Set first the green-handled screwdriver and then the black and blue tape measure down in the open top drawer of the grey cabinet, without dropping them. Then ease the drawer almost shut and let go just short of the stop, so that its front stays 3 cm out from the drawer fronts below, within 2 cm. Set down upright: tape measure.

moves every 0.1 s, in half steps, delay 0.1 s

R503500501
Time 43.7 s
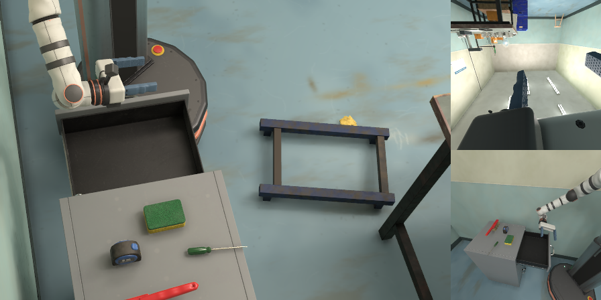C561 R494884504594515530467528590096e429826532

R507492485501502502500
R514482457504506505500
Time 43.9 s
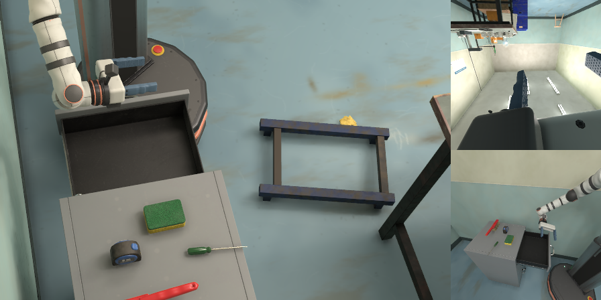C561 R494884504594515530467528590096e429826532

R521470430505508509500
R526464414507512512500
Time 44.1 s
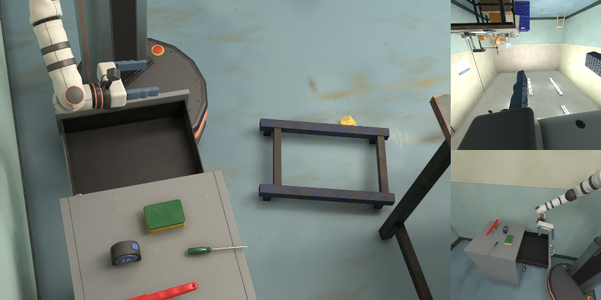C561 R495882497595517528468526591096e430825530

R529460406507514514500
R529456404507516512500
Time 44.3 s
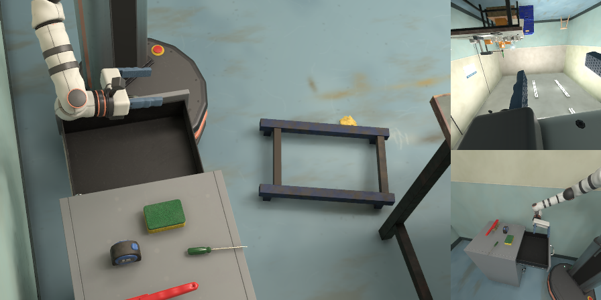C561 R498878487595521524471522593096e432823526

R529452404507518512500
R527450405506518515500
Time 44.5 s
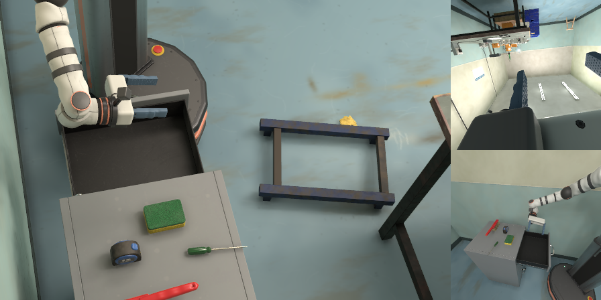C561 R501873477595525520476518595096e434821522

R526448407506520515500
R526446407505522513493
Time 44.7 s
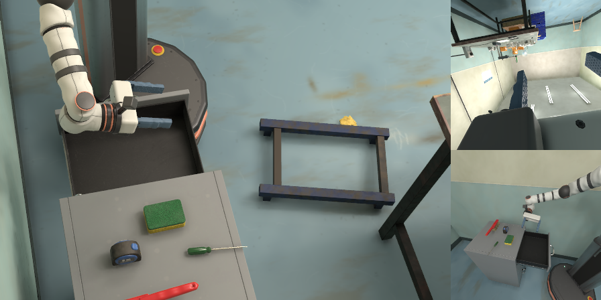C561 R504867466594530514481514597096e438819519

R524442408505524513500
R524440410505526513485
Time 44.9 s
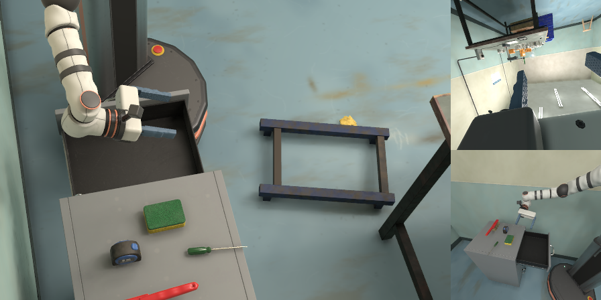C561 R507861456594534508488511599096e441817515

R523438411506526515500
R523436413504528516500
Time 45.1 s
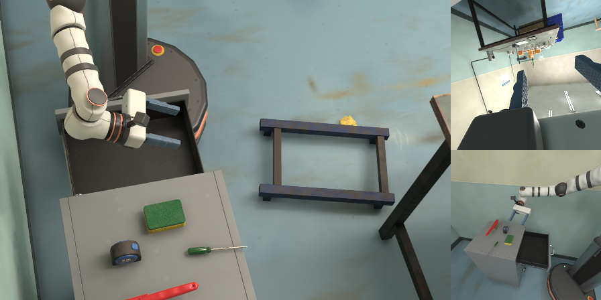C561 R509855446592539500497508600081e445814512

R522432415503532514500
R520430416503534514500
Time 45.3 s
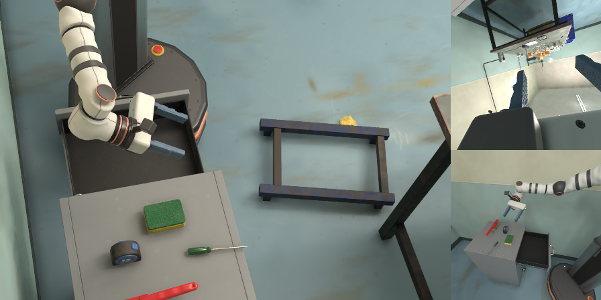C561 R511848436589544491507507600081e450811509

R518428421502534516500
R518426427501536515500
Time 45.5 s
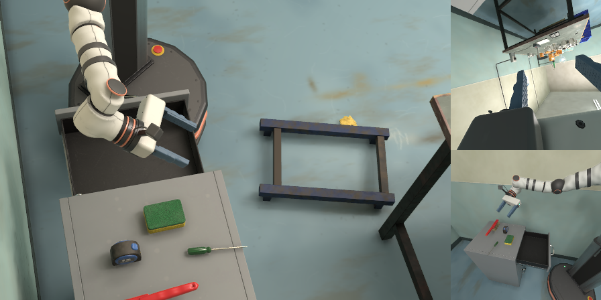C561 R513840427585549481518506598081e455808506

R516424432501536515500
R511424438499538515500
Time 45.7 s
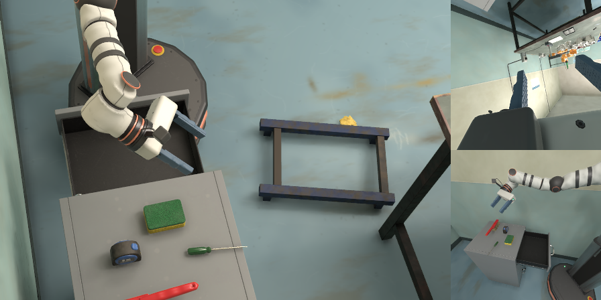C561 R515832419579554471531506595081e461804504

R510426447499538513500
R508430457498536511500
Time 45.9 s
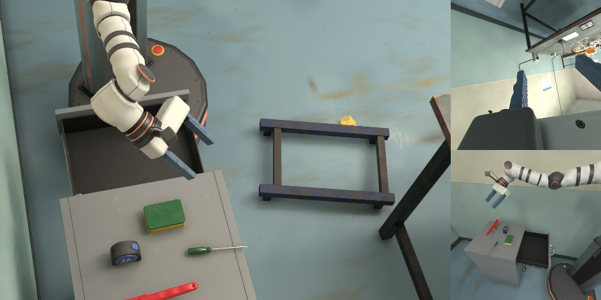C561 R516824412571558461543508590081e468798502

R505434466498532511500
R504442475497530510500
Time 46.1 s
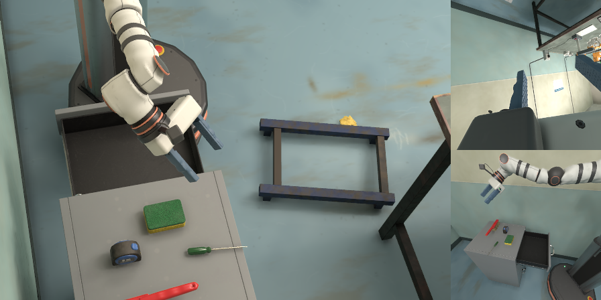C561 R517817407563561452554510584081e474792502

R503462486496520508500
R501484497
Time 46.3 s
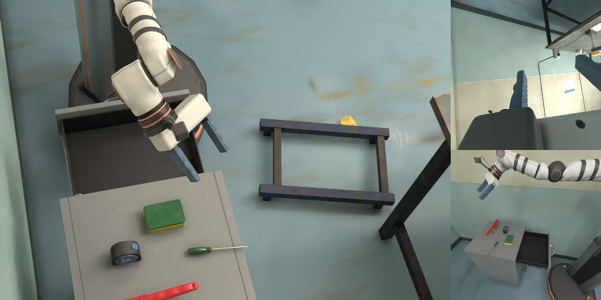C561 R517811404556562445562512578081e478786502

R501496504498502501500
hold
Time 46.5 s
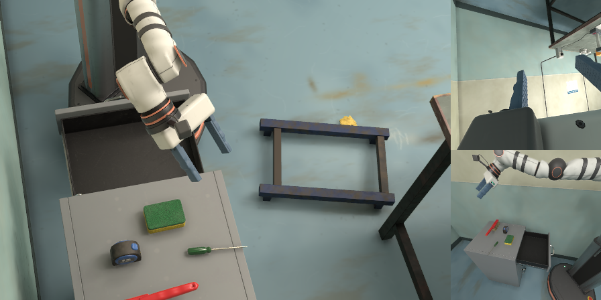C561 R518810404555562444563513577081e479784502

hold
hold
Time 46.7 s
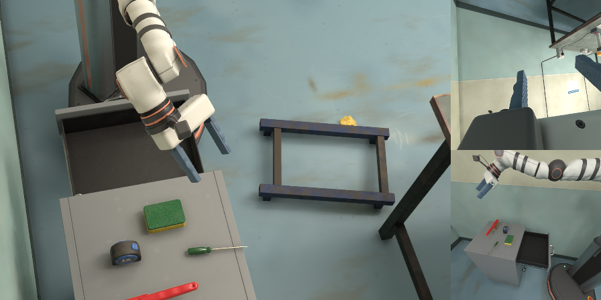C561 R517810404555562444563513576081e479785502

hold
hold
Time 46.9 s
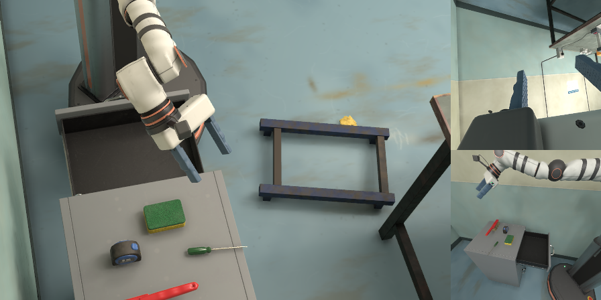C561 R518810404555562444563514576081e479785502

R498502505
R498508505e500506500
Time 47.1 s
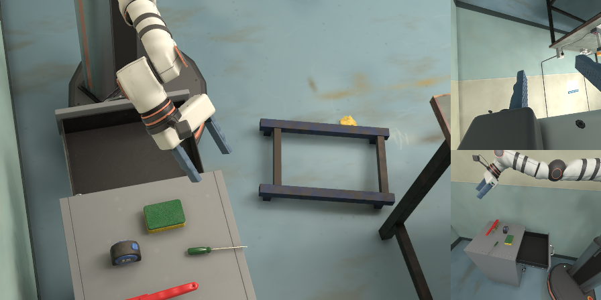C561 R518810404555562444563514576081e479785502

R498514507e502512499
R500520506e500522500
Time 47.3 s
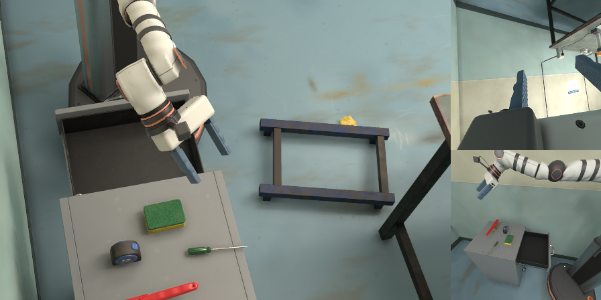C561 R517812404555562444563514577081e479786502

R500526506e500528500
R500532506e500534500
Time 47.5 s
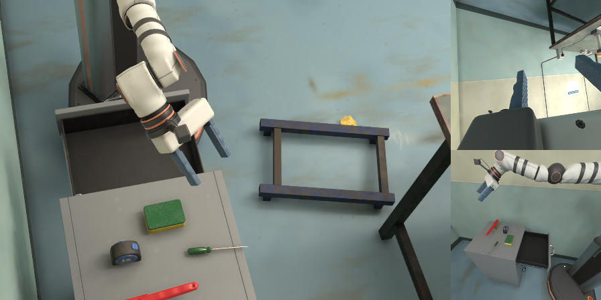C561 R518815404555562444563514577081e479788502

R500538504e500538500
R498544505e498544501
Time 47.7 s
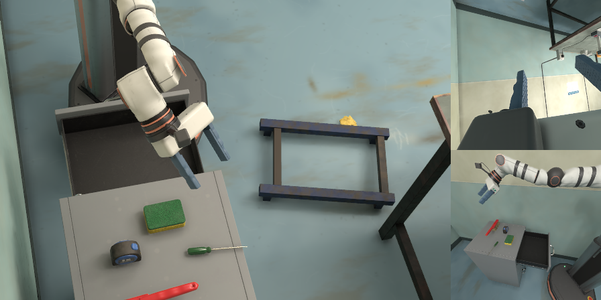C561 R518819404555562444563514576081e479792502

R498546505e498544501
R500546506e498544501
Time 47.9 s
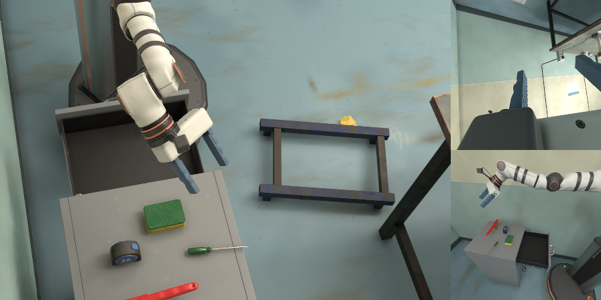C561 R517824404555562444563514576081e479797502

R500536506e500536500
R500534506e500534500
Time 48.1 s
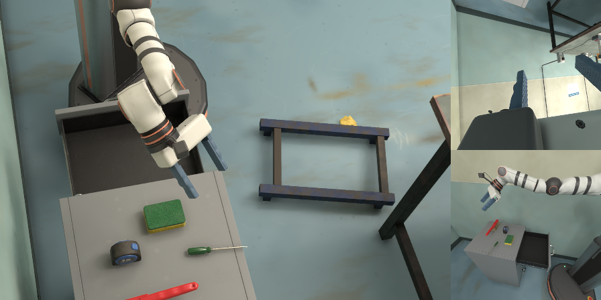C561 R518829404555562444563514576081e479802502

R498534507e500534500
R498532505e500532500
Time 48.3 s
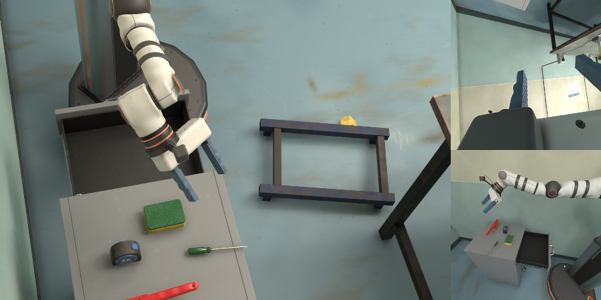C561 R518833404555562444563514576081e479806502

R500534504e500536500
R500542506e500542500
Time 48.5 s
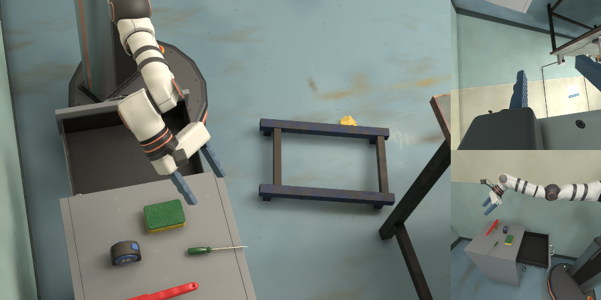C561 R517837404555562444563514576081e479810502

R500538506e500538500
R500532504e500534500
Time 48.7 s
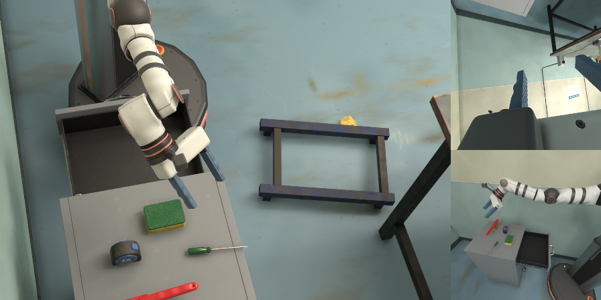C561 R518842404555562444563514577081e479815502

R500536504e500538500
R500542506e500542500
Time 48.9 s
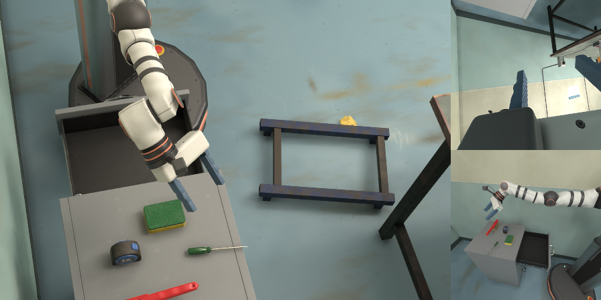C561 R518846404555562444563514576081e479819502

R500540506e499542498
R498540505e498540501
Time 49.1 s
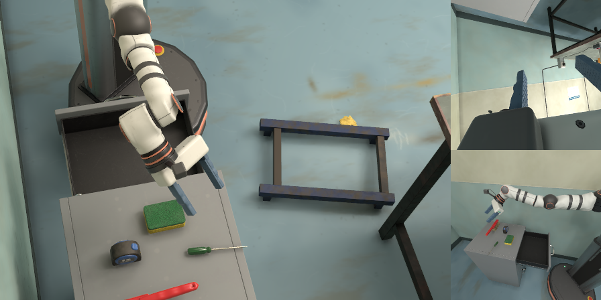C561 R518851404555562444563514576081e479824502

R498536505e500536500
R500534504e500534500
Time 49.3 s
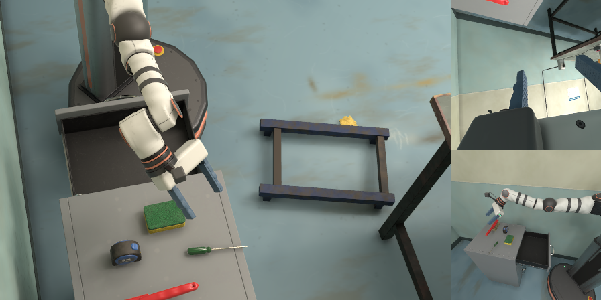C561 R517855404555562444563514576081e479828502

R500536506e501536497
R500536506e500538500
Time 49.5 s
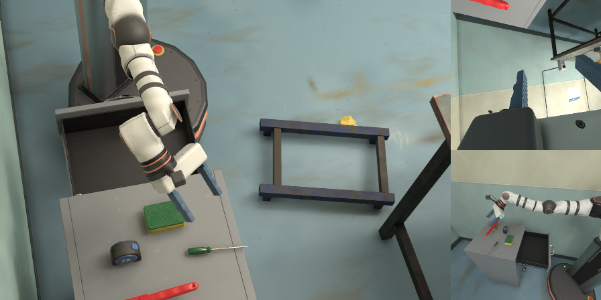C561 R518859404555562444563514576081e479832502

R500532504e500534500
R500536504e500536500
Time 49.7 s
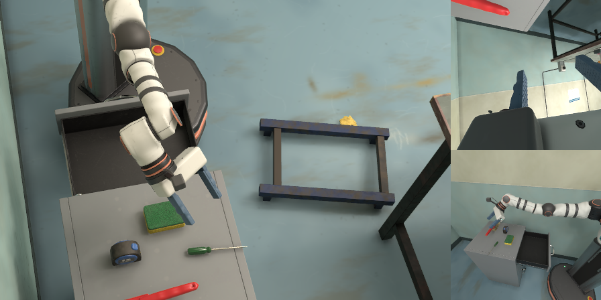C561 R518864404555562444563514577081e479837502

R500538504e500538500
R500542504e500542500
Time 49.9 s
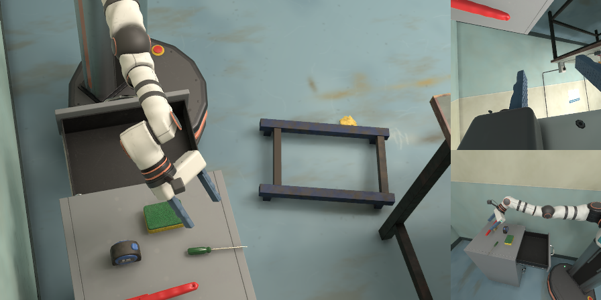C561 R518868404555562444563514576081e479841502

R500542504e500544500
R500542504e498544501
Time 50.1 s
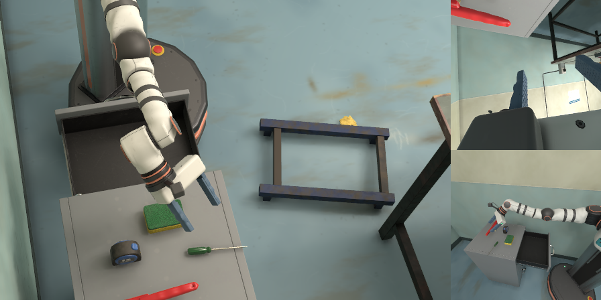C561 R518873404555562444563514576081e479845502

R498538505e500540500
R498538505e500540500
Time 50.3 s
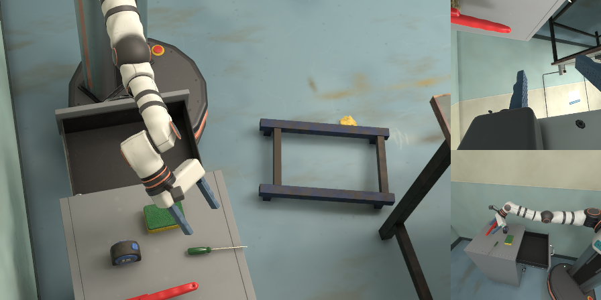C561 R518878404555562444563514576081e479850502

R500542504e500544500
R500546504e500546500
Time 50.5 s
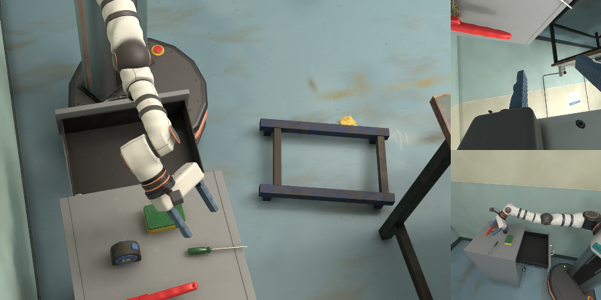C561 R517882404555562444563514576081e479855502

R500546504e500544500
R500542504e500542500
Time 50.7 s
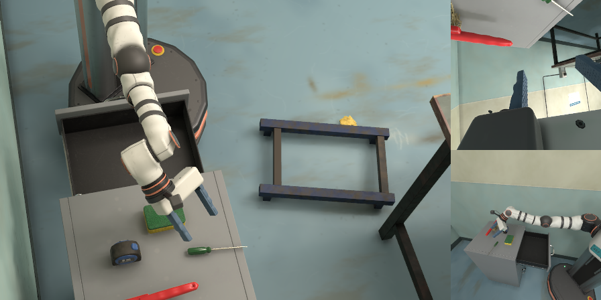C561 R518887404555562444563514576081e479860502

R500538504e500542500
R500540504e500542500
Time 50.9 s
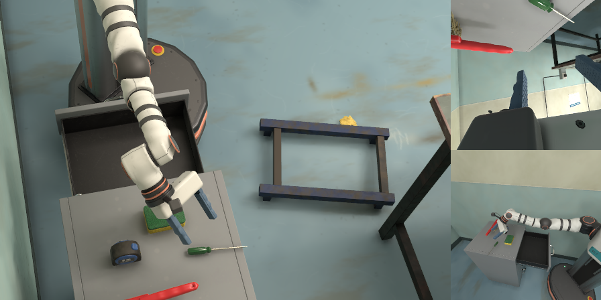C561 R517892404555562444563514576081e479865502

R500544504e500544500
R500544504e500544500
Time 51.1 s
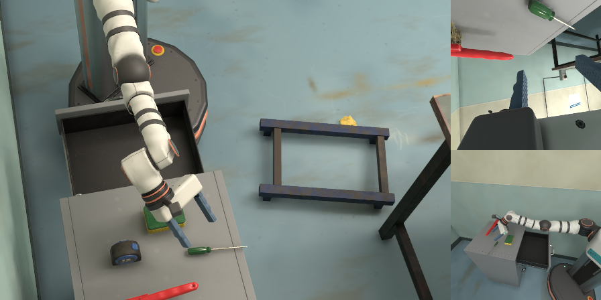C561 R517897404555562444563514576081e479870502

R500542504e500544500
R500536504e500540500
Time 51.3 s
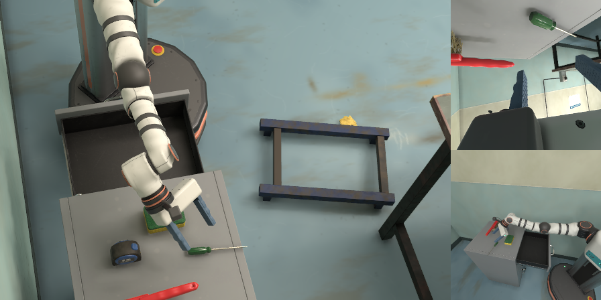C561 R517902404555562444563514576081e479875502

R500530504e500534500
R500524504e500528500
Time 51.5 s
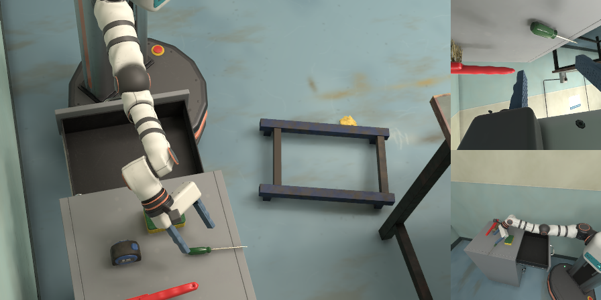C561 R517906404555562444563514576081e479880502

R500516504e500518500
R500510504e500512500
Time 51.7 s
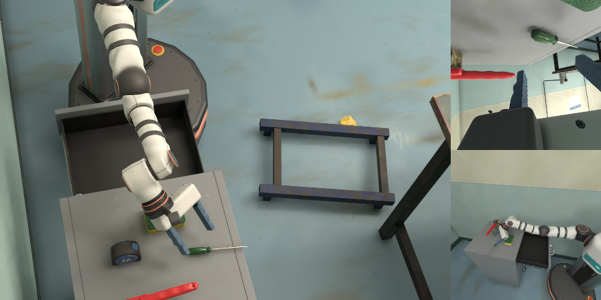C561 R517909404555562444563514576081e479883502

R500504504
hold
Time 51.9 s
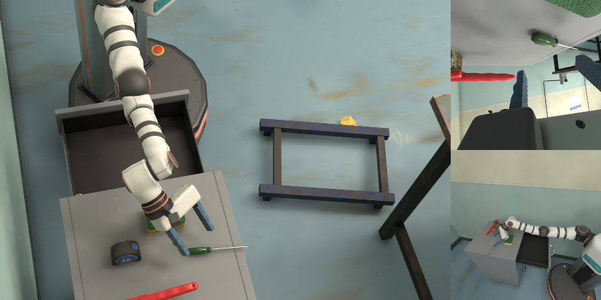C561 R517910404555562444563514576081e479884502

hold
hold
R505520507501500502487
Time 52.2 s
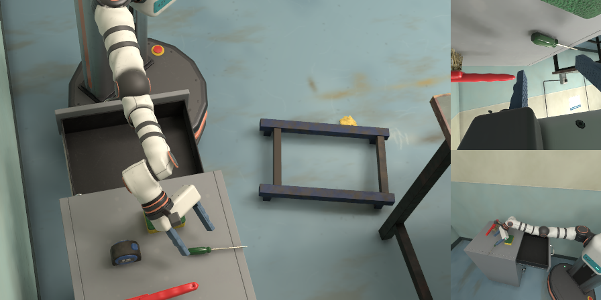C561 R518910404555562444563514576081e479885502

R510540511503502501479
R514544510
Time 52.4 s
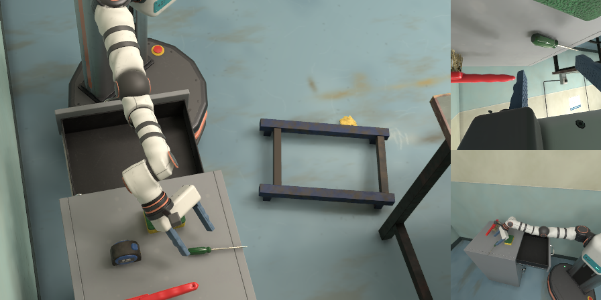C561 R518913404554563444563514576073e480888503

R514538508500500500491
R511528507
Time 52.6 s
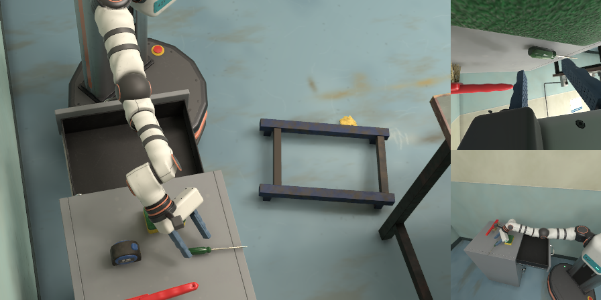C561 R519917405554563444564513576060e480890503

R508518505500500500488
R509510507
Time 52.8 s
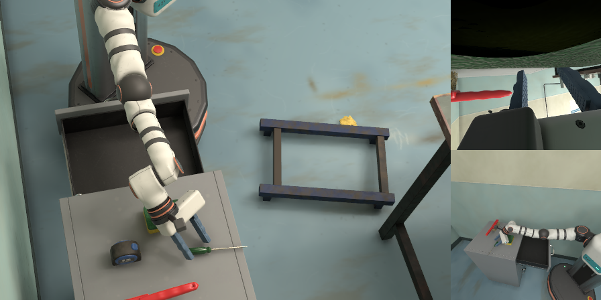C561 R521920405554563444563513576052e480891503

R507506508500500500492
R505504509
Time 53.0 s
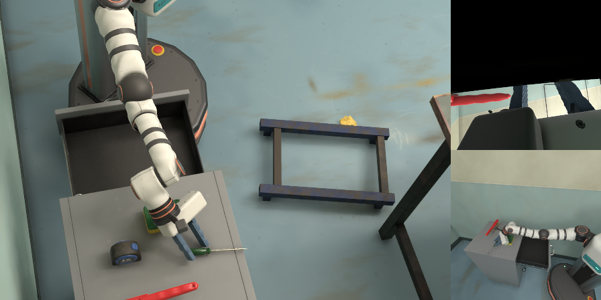C561 R522921405554563444564513576040e481891504

R505504509500500500492
R505506507
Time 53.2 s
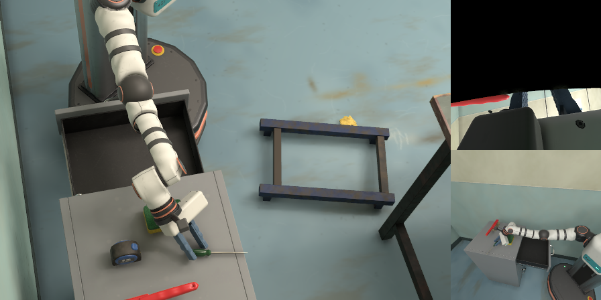C561 R522922406554563444564513576031e481893504

R505504507
hold
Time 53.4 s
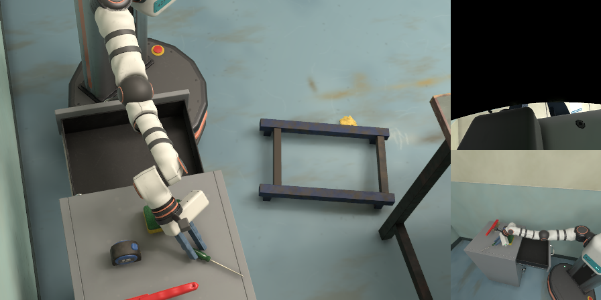C561 R523923406554563444564513576023e481894504

hold
hold
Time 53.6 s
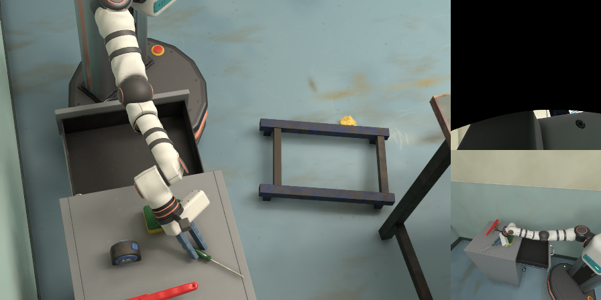C561 R523923407554563444564513576023e481895504

R499498503500500500477
hold
